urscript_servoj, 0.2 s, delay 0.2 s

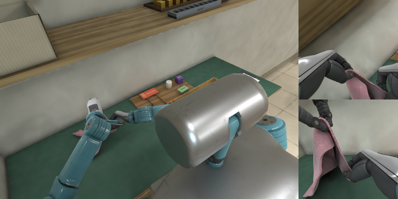R joints 74 16 -79 86 26 -42 107, 608 94 82, 10 74 -67, 99 -10 4, 0, tips 17 43 122, 22 57 125, 4 55 124. L joints 63 34 -46 120 14 -76 51, 607 126 224, 56 -11 -82, -82 11 -57, 1, tips 15 -40 123, 21 -56 125, 4 -57 125. Torso joints 251. Base. Camera -23 223 794, 65 -38 -66, -55 -84 -6
servoj([1.2887, 0.2781, -1.3779, 1.5014, 0.4510, -0.7404, 1.8610]) # right
rq_move(255) # right
set_thumb([0.017, 0.043, 0.122]) # right
set_index([0.022, 0.057, 0.125]) # right
set_middle([0.004, 0.055, 0.124]) # right
servoj([1.0951, 0.5879, -0.7957, 2.0979, 0.2411, -1.3228, 0.8839]) # left
rq_move(253) # left
set_thumb([0.015, -0.040, 0.123]) # left
set_index([0.021, -0.056, 0.125]) # left
set_middle([0.004, -0.057, 0.125]) # left
set_torso([0.251])
set_base([0.000, 0.000, 0.0000])

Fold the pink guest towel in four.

servoj([1.4416, 0.4167, -1.4433, 1.6402, 0.5834, -0.8167, 1.7209]) # right
set_thumb([0.017, 0.056, 0.117]) # right
set_index([0.021, 0.045, 0.120]) # right
set_middle([0.004, 0.052, 0.123]) # right
servoj([1.1279, 0.6013, -0.7452, 2.0660, 0.3896, -1.2734, 0.8478]) # left
rq_move(255) # left
set_thumb([0.017, -0.055, 0.117]) # left
set_index([0.020, -0.043, 0.120]) # left
set_middle([0.005, -0.052, 0.122]) # left
set_torso([0.252])
